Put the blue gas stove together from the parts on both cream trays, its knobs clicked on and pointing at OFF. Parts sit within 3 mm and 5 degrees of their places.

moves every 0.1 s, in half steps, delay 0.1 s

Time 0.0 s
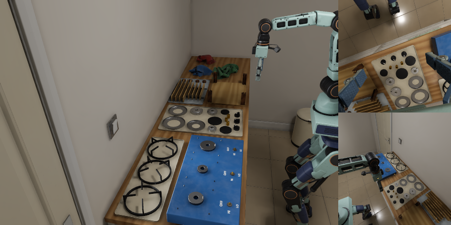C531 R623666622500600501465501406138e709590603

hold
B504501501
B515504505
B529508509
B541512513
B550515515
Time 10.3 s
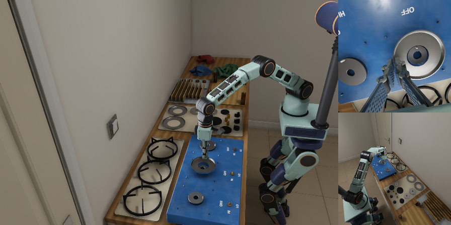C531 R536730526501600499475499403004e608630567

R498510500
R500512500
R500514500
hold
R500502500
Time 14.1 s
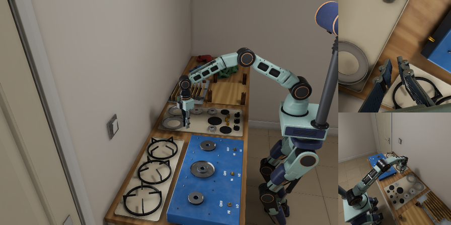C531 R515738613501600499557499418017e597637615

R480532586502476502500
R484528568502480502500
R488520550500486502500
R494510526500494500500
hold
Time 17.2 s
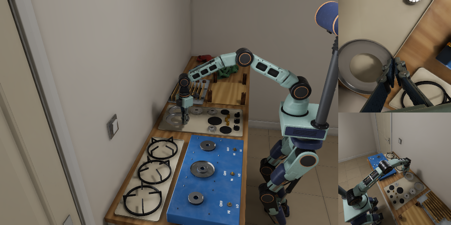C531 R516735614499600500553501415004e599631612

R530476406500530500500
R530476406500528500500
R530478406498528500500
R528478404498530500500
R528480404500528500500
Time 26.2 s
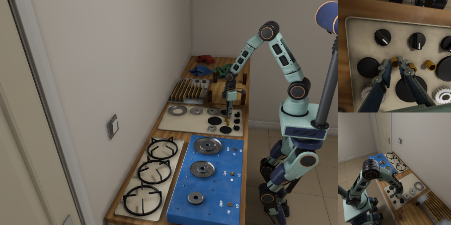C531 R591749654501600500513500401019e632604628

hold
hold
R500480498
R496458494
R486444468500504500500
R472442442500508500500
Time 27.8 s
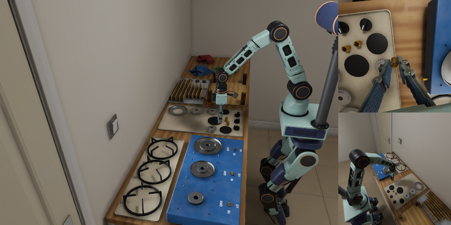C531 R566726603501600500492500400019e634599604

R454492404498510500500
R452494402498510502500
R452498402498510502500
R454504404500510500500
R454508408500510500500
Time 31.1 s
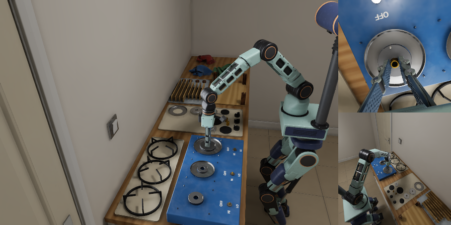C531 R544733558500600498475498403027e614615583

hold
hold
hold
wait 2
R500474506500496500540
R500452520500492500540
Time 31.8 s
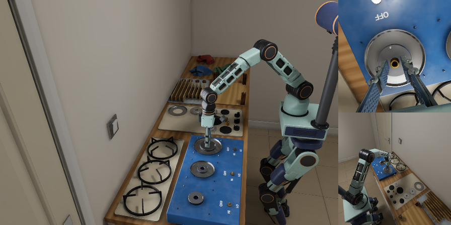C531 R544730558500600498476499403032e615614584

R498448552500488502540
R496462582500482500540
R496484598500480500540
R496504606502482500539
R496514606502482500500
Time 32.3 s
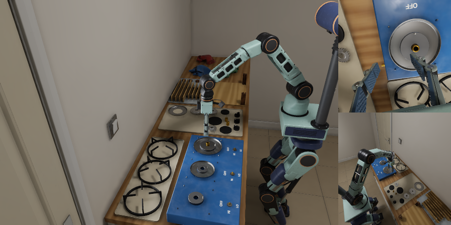C531 R543722577500600498490498401087e619609592

R494520606502482500500
R494524606500482500500
R496526606500482500500
R496524606502480500500
R496524606502480500500
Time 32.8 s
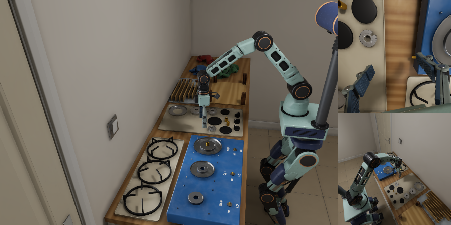C531 R542728607500600499508498400105e617610606

R494522604502482502500
R494522606502482502500
R496522606502482500500
R496522606502482500500
R496522606502482502500
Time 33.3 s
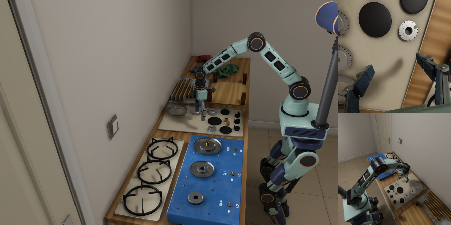C531 R541734636501600499526499403105e613616620

R496520602500482502500
R494520604502482500500
R494520608502482500500
R496518600502482502500
R496514592502484502500
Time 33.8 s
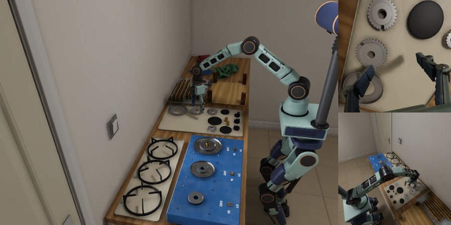C531 R539741668500600500544499410105e611627638

R496512576502488502500
R498510552500490500500
R500504524
R500500508
hold
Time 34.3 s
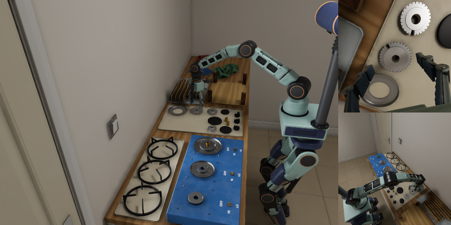C531 R539743680501600499551499414105e610634645

R500500500
R500504500
R500518498
R502534494
R502540496
R500536500
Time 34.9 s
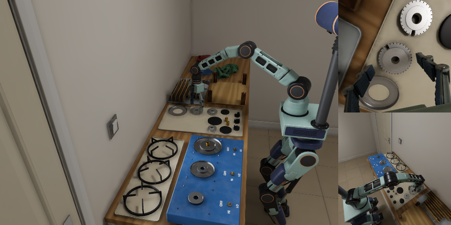C531 R539748679501600500551499414105e609636645

R500526500
R500518500
R500508500
hold
hold
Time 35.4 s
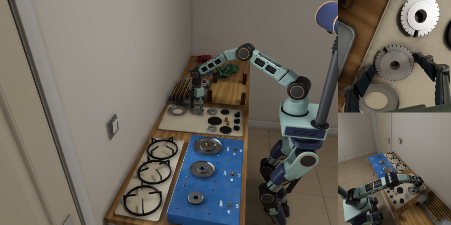C531 R539753679500600500551500414105e608638646

R500500500502500502460
R500500500502500502460
R500498500500500500460
R500500500500500498460
R500500500500500500490
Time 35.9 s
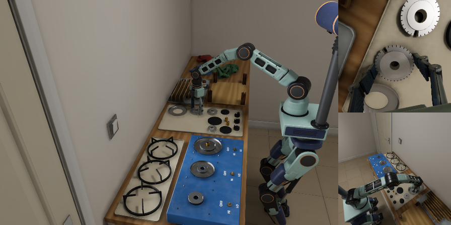C531 R539753679500600500551501414089e608638646

R500500500500500500490
R500500500498500500490
hold
R500500500500500500500
hold
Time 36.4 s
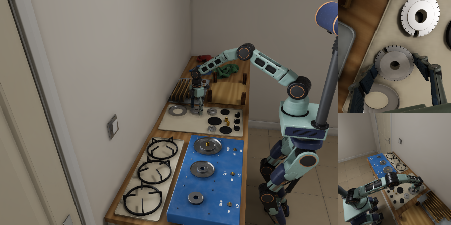C531 R539753679500600500551500414089e608638646

hold
hold
hold
R500480498
R500458492500504500500
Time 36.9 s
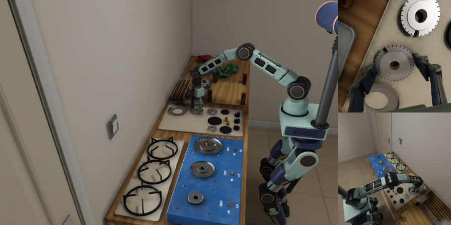C531 R539752679500600500551500414089e608637645

R502442464500512500500
R504438434500520500500
R504444410500526500500
R504458400498528498500
R504470394498526498500
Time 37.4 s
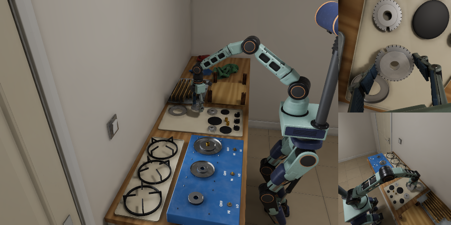C531 R540738663499600501535501406089e612625637

R504474392498526498500
R504476392500526498500
R504478392500526500500
R504478390498526500500
R504476392498526498500
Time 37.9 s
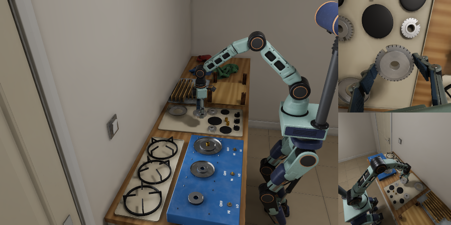C531 R541731631499600501508501400089e615613617

R504478390498528498500
R504480392500528500500
R504480390500526500500
R504484392498526500500
R504490390498526500500
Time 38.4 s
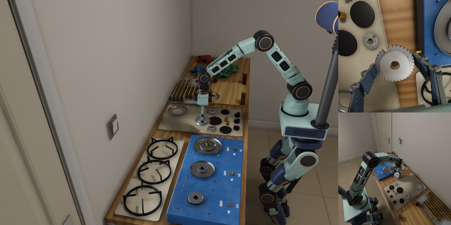C531 R542726600500600501482500402089e618609601

R504492392500526500500
R504496388498526500500
R506502390498526498500
R504506398498526498500
R504510402498524500500
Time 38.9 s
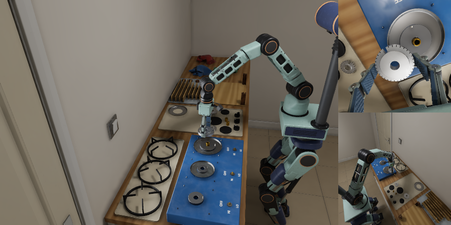C531 R543726570500600500458500409089e617611587

R502510424500518502500
R502506446500512500500
R500502472498508500500
hold
R502498502
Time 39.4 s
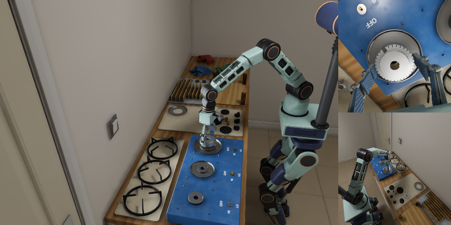C531 R543727557500600500448500415089e617614581

hold
R500500500
hold
hold
R500502502502500500500
R500506502
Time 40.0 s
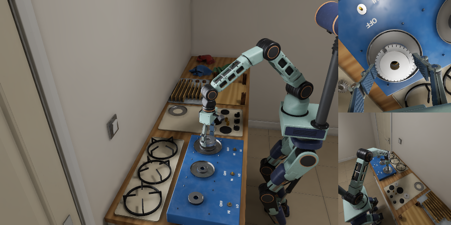C531 R543727558500600500448500415089e617613581

R500508500
R500508500
R500510500
R500508500
hold
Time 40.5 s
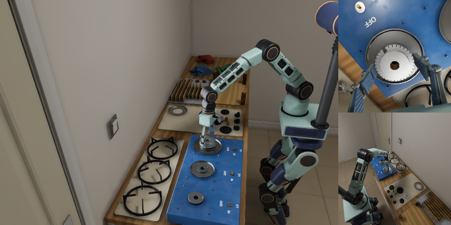C531 R543730558500600501448501415089e616615580

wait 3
R502504500
R502512500
R500514500
R498512500
R500506500
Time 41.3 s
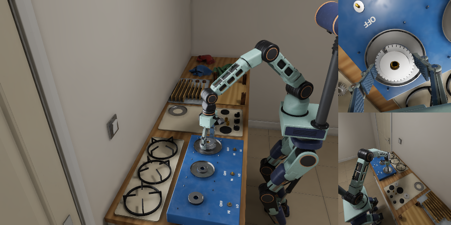C531 R544733558500600501448501415089e615615580

R500502500500500500513
hold
R500500500
hold
hold
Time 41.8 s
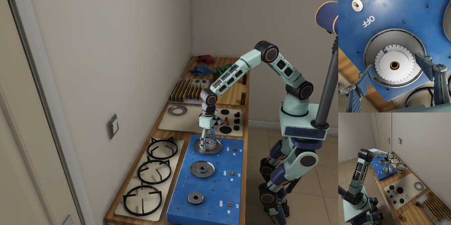C531 R543733558500600501448501415102e615616580

hold
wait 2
R500474502500502500500
R498450514500506500460
R492452548500516502460
R484470584500526500460
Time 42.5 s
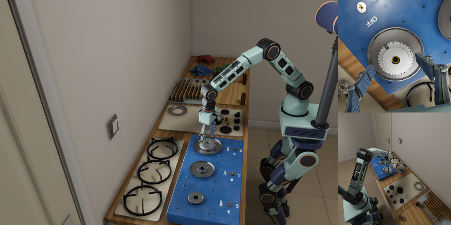C531 R543726562499600501443500418095e618612582

R480490604500532498460
R480508608500532500460
R480520608500532500460
R480522608500532500463
R480524608500532500500
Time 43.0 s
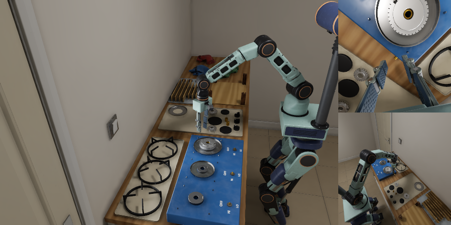C531 R537727592500600500421500439025e614613592

R480522606500530500500
R480522604500530500500
R480522608502532500500
R482522604502532500500
R482522604500530502500
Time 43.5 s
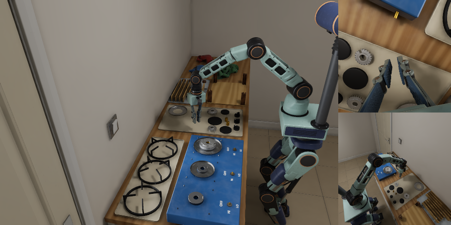C531 R533733618501600501407501462017e608618601

R480522608500532502500
R480520606500532500500
R480520604500530500500
R480520606500530502500
R480520610502532502500
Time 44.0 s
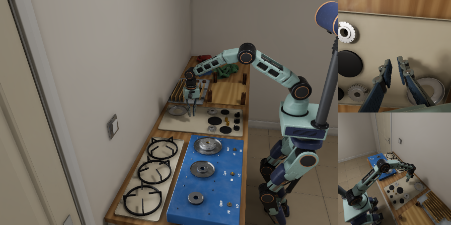C531 R527739651501600500400501495017e599632617

R480520604502532502500
R480518600500530502500
R482516598500528500500
R486512578500522500500
R490508552500516502500
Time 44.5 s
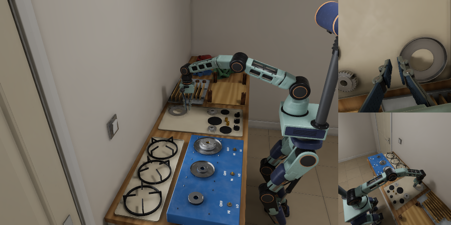C531 R522744677501600500402501522017e595652633

R494502528
hold
hold
hold
R500520498
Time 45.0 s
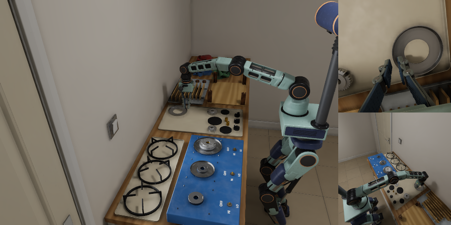C531 R522744681500600500403500525017e595655636

R502538496
R502538496
R500524500
R500512500
hold
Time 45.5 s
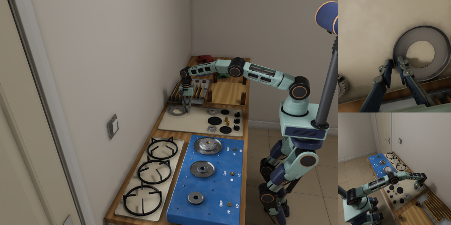C531 R522752680500600500403500525017e594658636

hold
R500500500502500500483
hold
hold
hold
hold
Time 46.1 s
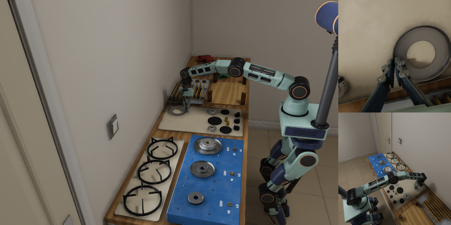C531 R522752680500600501403500525005e594657635

hold
hold
hold
R500474496500498500500
R502450488500494500500
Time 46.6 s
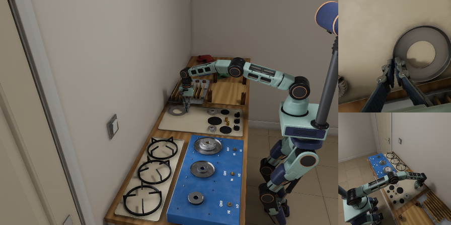C531 R522750680500600501403500524004e594656635

R506438458500484500500
R510440428500472500500
R512448408500468500500
R514460402500468500500
R516472400500468498500
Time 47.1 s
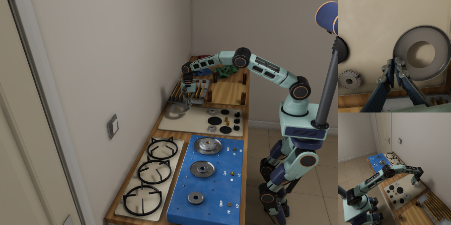C531 R524737663499600501400499504004e598639625

R516476396500466498500
R514478396500466500500
R514480400500468500500
R516478398498468498500
R516478396498468498500
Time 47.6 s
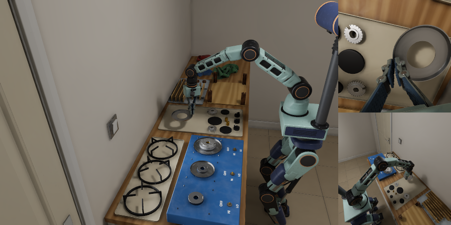C531 R528731635500600501404500472004e604624611

R514478396500468500500
R514478396500468500500
R516478400500468500500
R516480398498468500500
R516480396498468500500
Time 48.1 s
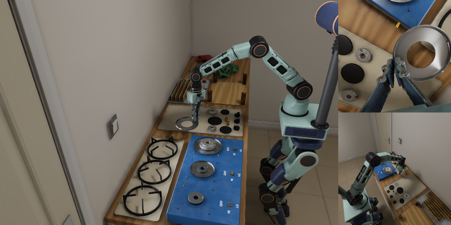C531 R532725607500600501417500444004e611616599

R514482398500468500500
R514486396500466500500
R514490394498468500500
R516494394498468500500
R516496398498468500500
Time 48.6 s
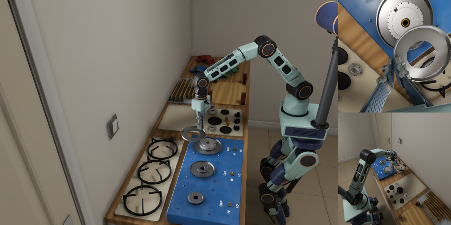C531 R537721575500600501441500419004e616613588

R514500398498468500500
R516506396498468500500
R514510402500470500500
R512510412500472500500
R510508430498478502500
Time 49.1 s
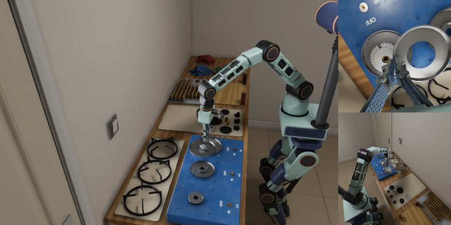C531 R540723548500600501467501406004e615616578

R508506450498484502500
R504502476498492500500
hold
R500500500
hold
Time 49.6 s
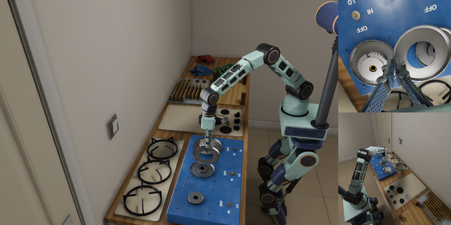C531 R542724541500600500475500403004e615617575

hold
B499502500
B499507500
B500512500
B501517500
B501521500
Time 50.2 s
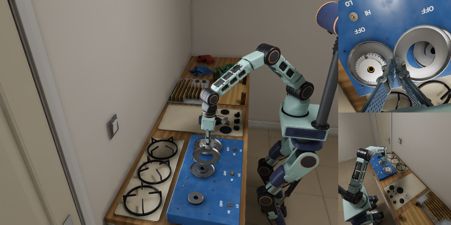C531 R541724537500600500474500403004e614617571

B500524500
B500527500
B500531500
B500534500
B500535500
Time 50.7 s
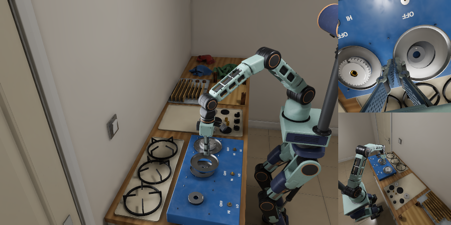C531 R537724525500600500474500403004e611617559

B501536500
B501536500
B500536500
B500535500
B500534500
